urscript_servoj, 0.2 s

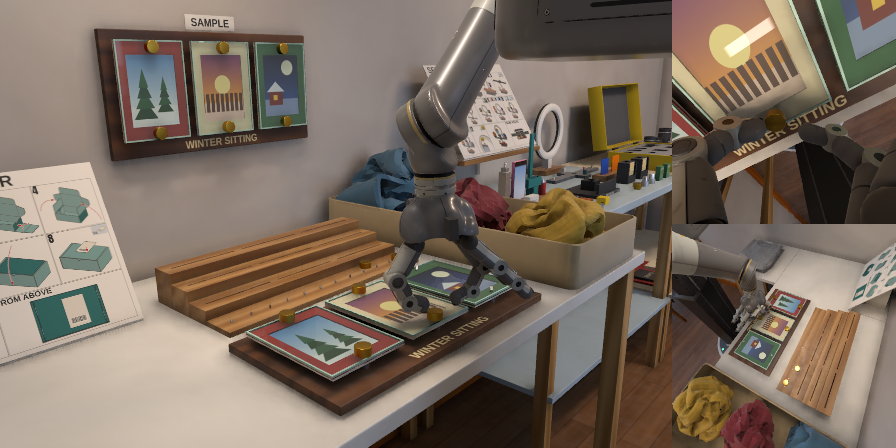R joints 69 81 35 134 70 -58 48, 299 -112 57, -5 -4 -100, -74 -67 6, 34, tips 0 -31 161, 30 125 157, 0 25 160, -30 125 157. Torso joints 989. Camera 16 666 401, 50 -83 -25, -86 -51 -3
servoj([1.2049, 1.4200, 0.6117, 2.3390, 1.2152, -1.0136, 0.8347])
rq_move(199)
set_thumb([0.000, -0.031, 0.161])
set_index([0.030, 0.125, 0.157])
set_middle([0.000, 0.025, 0.160])
set_ring([-0.030, 0.125, 0.157])
set_torso([0.989])

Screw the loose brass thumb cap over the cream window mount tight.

servoj([1.1853, 1.4376, 0.6112, 2.3224, 1.2112, -1.0171, 0.8479])
rq_move(203)
set_thumb([0.000, -0.028, 0.158])
set_index([0.030, 0.124, 0.156])
set_middle([0.000, 0.026, 0.160])
